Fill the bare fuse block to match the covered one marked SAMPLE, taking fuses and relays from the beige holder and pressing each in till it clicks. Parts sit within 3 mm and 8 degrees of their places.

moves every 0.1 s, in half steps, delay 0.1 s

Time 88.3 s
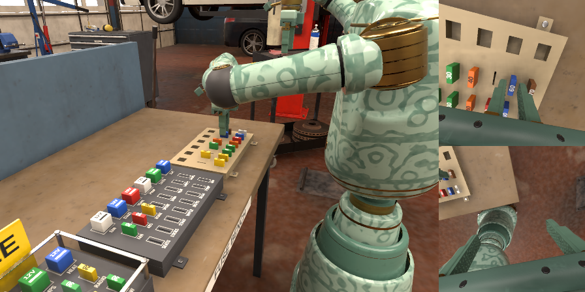C526 R559538517500600499535501594110e610495567 L502600478500600500535500594020e503542406

hold
hold
hold
L500498500500500500480
hold
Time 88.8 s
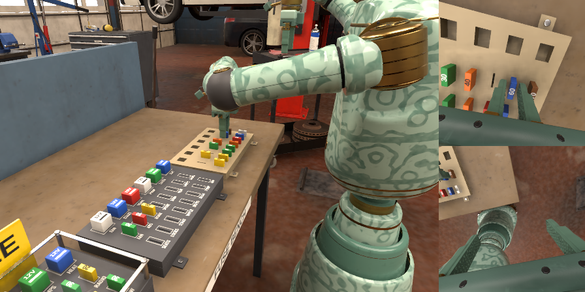C526 R559538517500600499535501594110e610495567 L502602479500600500535500594020e503543406

hold
hold
hold
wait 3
L500482498
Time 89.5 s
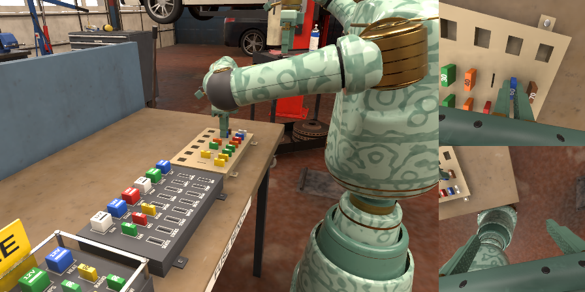C526 R559538517500600499535501594110e610495567 L502602479500600500535500594008e503543406

L500462498
L498442496
L497432488
L488438463
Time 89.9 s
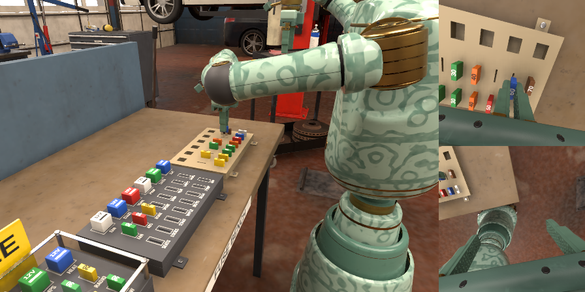C526 R559538517500600499535501594110e610495567 L502595478500600501535500594008e502539405

L479454439
L470474415e483492421
L464490400
L461498394
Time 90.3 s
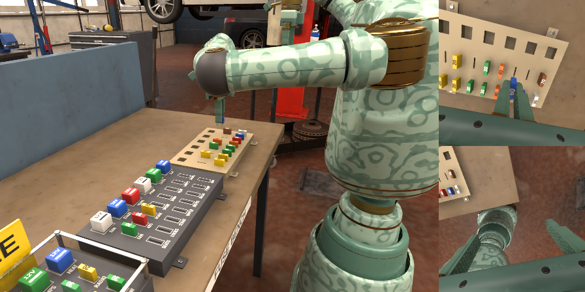C526 R559538517500600499535501594110e610495567 L499585469499600501536499593008e498533394

L461500394
L462500394
L463500392
L461502392e520506407
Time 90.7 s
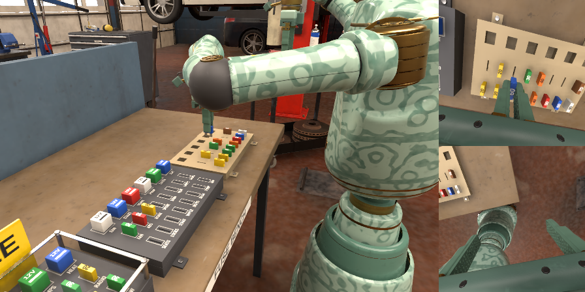C526 R559538517500600499535501594110e610495567 L490584447499600501536499593008e498533372

L461502392e526510411
L460500394
L462500394
L462500394
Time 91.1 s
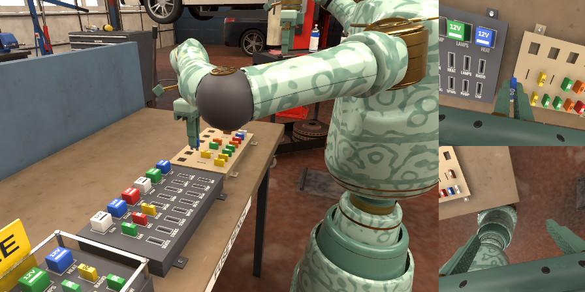C526 R559538517500600499535501594110e610495567 L480584422499600501536499593008e503534352

L462500394
L462502398
L464508404
L471522423
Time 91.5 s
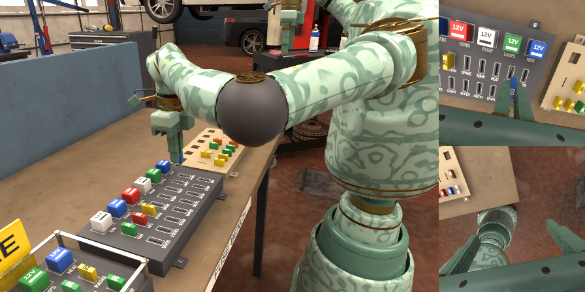C526 R559538517500600499535501594110e610495567 L472584399499600501536499593008e511533338

L480532445
L489534470
L497528486
L500514496
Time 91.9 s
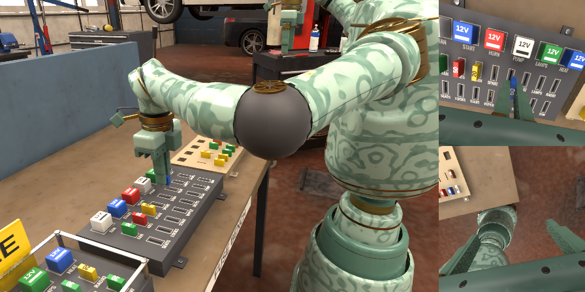C526 R559538517500600499535501594110e610495567 L467590387500600501535500594008e515534332

L500504500500500500500
hold
hold
L502506500
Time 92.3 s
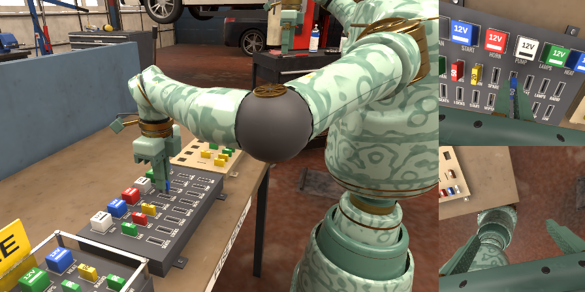C526 R559538517500600499535501594110e610495567 L467592386499600500536500593008e515535332

L502512500
L502516500
L502520500
L502522500
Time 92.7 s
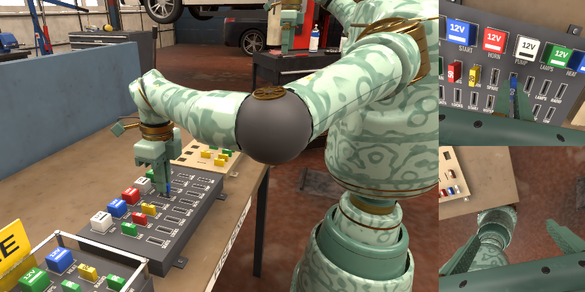C526 R559538517500600499535501594110e610495567 L467595386500600500536500593008e515536332

L502524500
L500522500
hold
L502508500
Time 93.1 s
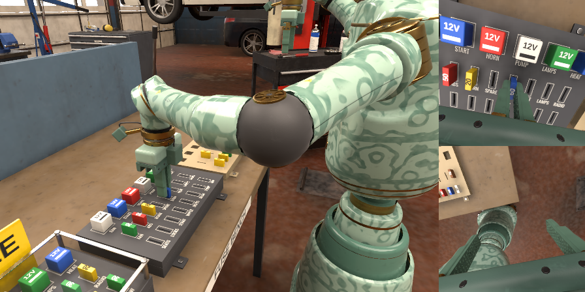C526 R559538517500600499535501594110e610495567 L467598386499600500535500593008e515537332

L502502498
L502498500
L502496500
hold
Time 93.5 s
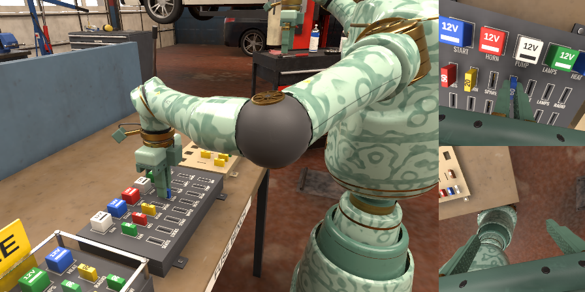C526 R559538517501600499535501594110e610495567 L467598386499600500536500593008e516537332

L502494500
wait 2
L502496500500500500510
L502498500500500500512
hold
L500498498
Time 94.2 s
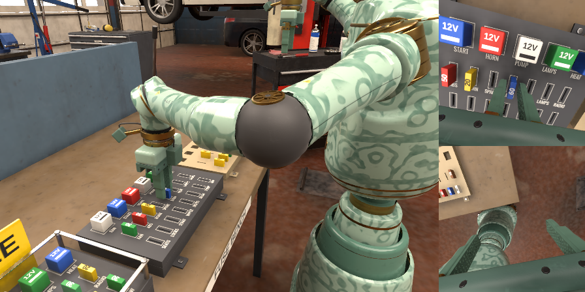C526 R559538517500600499535501594110e610495567 L467597387499600501536500593020e516537332

L500484498
L502468500
L504456508
L507452518
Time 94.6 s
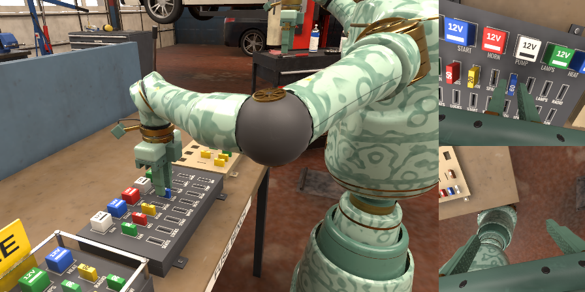C526 R559538517501600499535501594110e610495567 L467594386499600501535500593020e516536332

L516462543
L525476567
L532488585
L536494596
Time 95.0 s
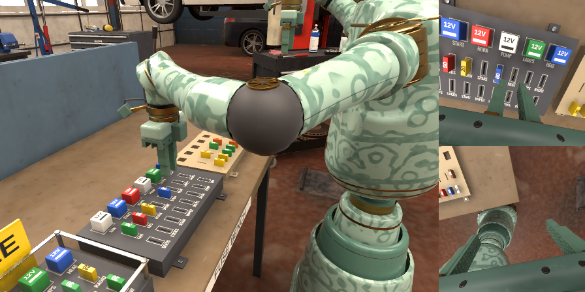C526 R559538517500600499535500594110e610495567 L470586395499600500536500593020e512534335

L538498600
L538498602
L538500600
L538498600
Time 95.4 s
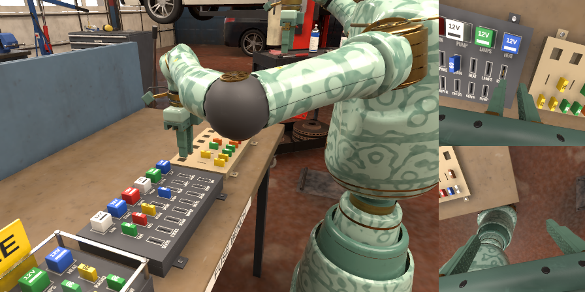C526 R559538517501600499535500594110e610495567 L478586416499600500536500593020e505534349

L538500600
L538500600
L538500600
L538502598e488506592
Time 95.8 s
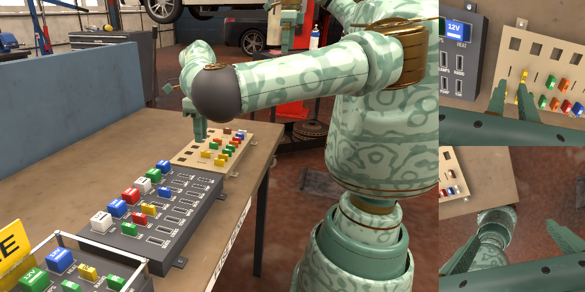C526 R559538517501600499535500594110e610495567 L486586438500600500536500593020e499534366

L536508594e496512588
L534516586e502514582
L527526565
L518536543
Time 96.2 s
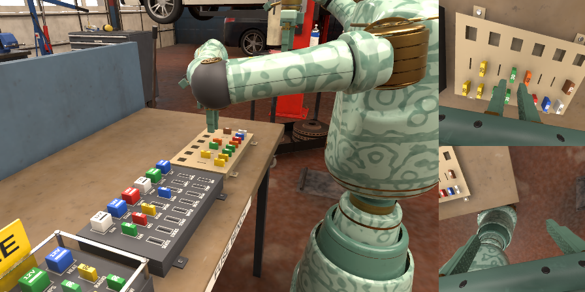C526 R559538517500600499535500594110e610494567 L494588458500600500536500593020e498535386

L507536520
L502528506
L502516498
hold
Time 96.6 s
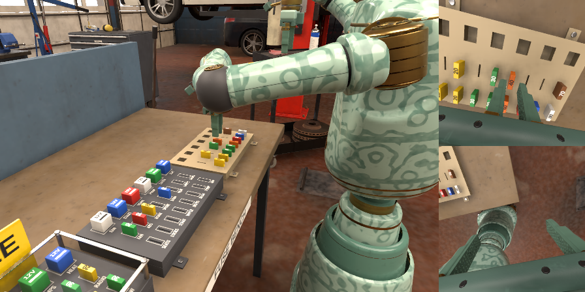C526 R559538517501600499535501594110e610495567 L496595464500600500535500594020e499540391

hold
L500498500
L500500500
L500506500
L500514500
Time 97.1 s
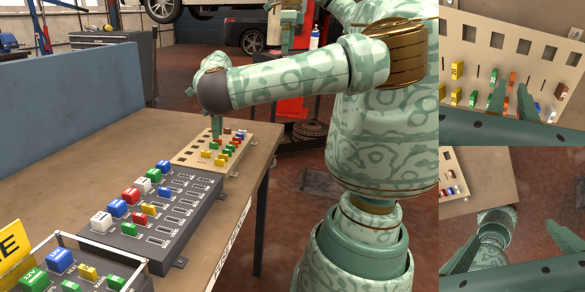C526 R559538517500600499535501594110e610495567 L497596464500600500536500593020e499540391

L500522498
L500524498
L500518500
L502512500
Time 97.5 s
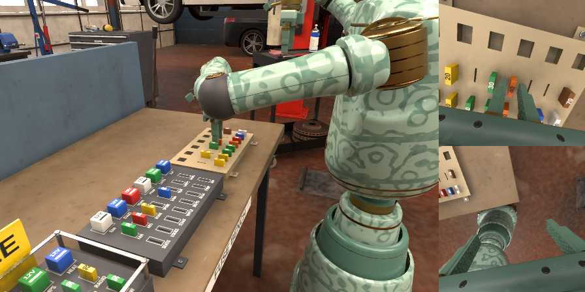C526 R559538517500600499535501594110e610495567 L496600464500600500536500593020e500543391

hold
hold
L500500500
L500500500500500500480
hold
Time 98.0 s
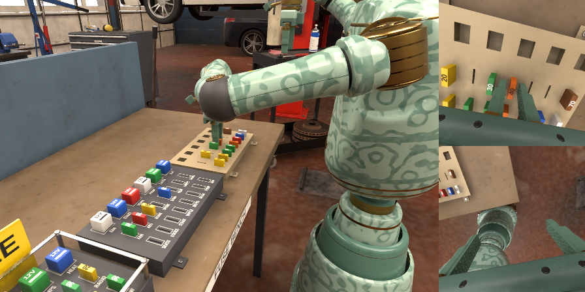C526 R559538517500600499535501594110e610495567 L496602464500600500535500593020e500544391

hold
hold
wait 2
L500482500
L500462498
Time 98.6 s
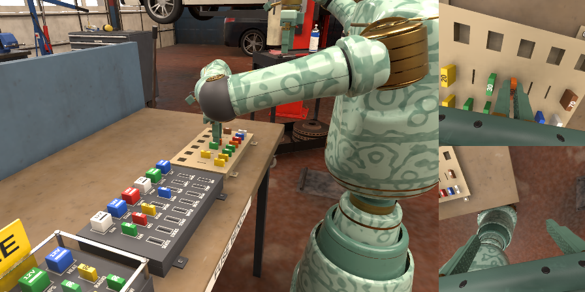C526 R559538517500600499535501594110e610495567 L496602464500600500535500593008e500544391

L498442494
L495432486
L488438463
L479454439e492476444
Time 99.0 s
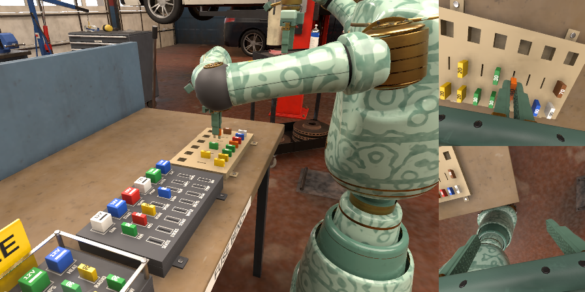C526 R559538517500600499535501594110e610495567 L496591462499600501536500593008e498537390

L470474417e497492422
L464490400e504498410
L461498394e512500404
L463500394e518502407
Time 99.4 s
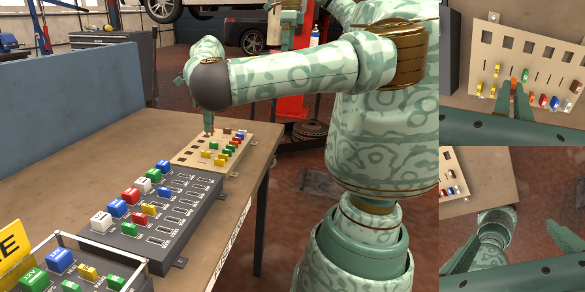C526 R559539517500600499535501594110e610495567 L491584449499600501536499593008e498534374

L463500394
L460502394
L460500394
L462500394
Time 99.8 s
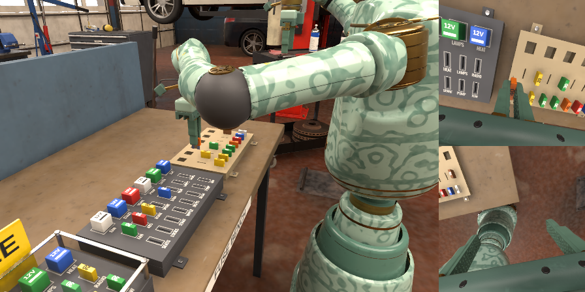C526 R559538517500600499535501594110e610495567 L481584424500600501536499593008e502534354

L464504398
L466508404
L471520423
L480532445
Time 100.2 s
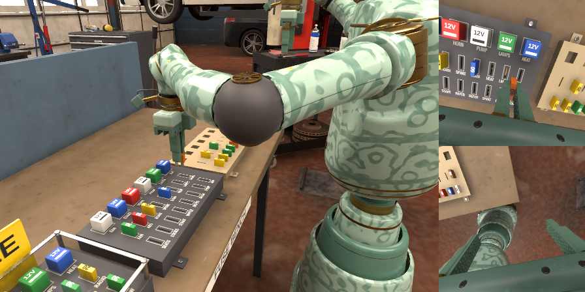C526 R559538517500600499535501594110e610495567 L473585402500600501536499593008e510533339

L489534470
L495528486
L500516496
hold
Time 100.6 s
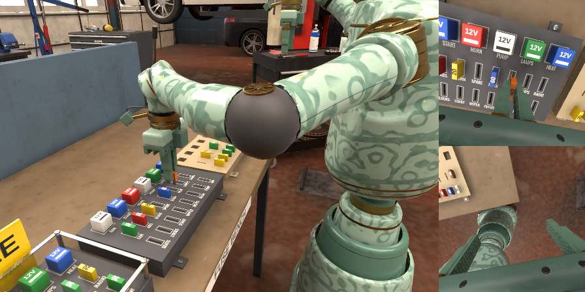C526 R559538517500600499535501594110e610495567 L470592394500600500536500593008e513536335

hold
hold
L500506500
L500512500
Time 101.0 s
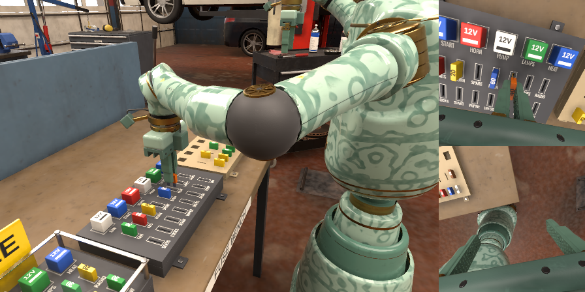C526 R559538517500600499535501594110e610495567 L470593394499600500536500593008e513536335

L500516500
L502518500
L502522500
L502524500
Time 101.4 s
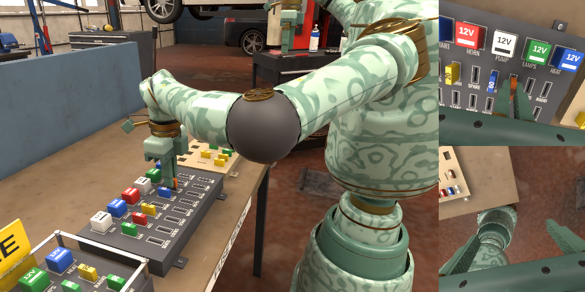C526 R559538517500600499535501594110e610495567 L470596394499600500536500593008e513537336

L502522500
L502520500
L500508500
L502502500
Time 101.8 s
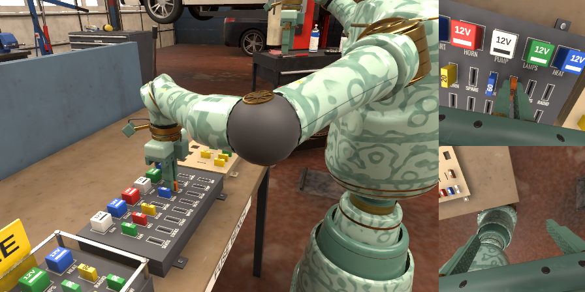C526 R559538517500600499535501594110e610495567 L470598394499600500536500593008e513538336

L502500500
L502496500
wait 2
L500498500500500500510
L500498500500500500512
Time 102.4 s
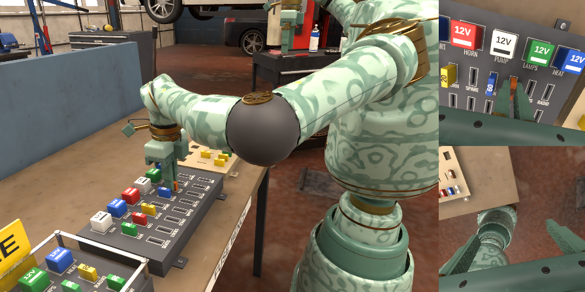C526 R559538517501600499535501594110e610495567 L470598394499600500536500593008e513538336

hold
L502496500
L502484500
L502470500
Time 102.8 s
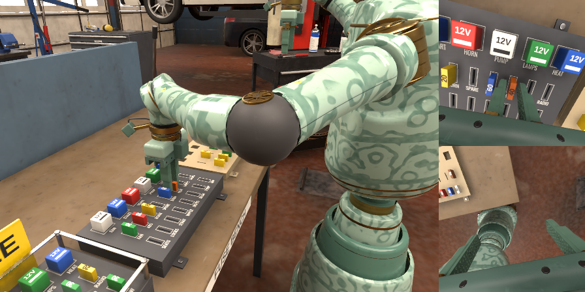C526 R559538517500600499535501594110e610495567 L470597394499600500536500593020e513538336

L502458504
L505452512
L513460535
L521474559
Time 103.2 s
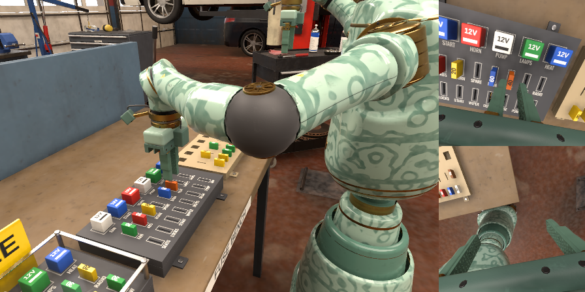C526 R559538517500600499535501594110e610495567 L470589395499600500536500593020e512535336

L531486579
L536494592
L536498596
L536500596
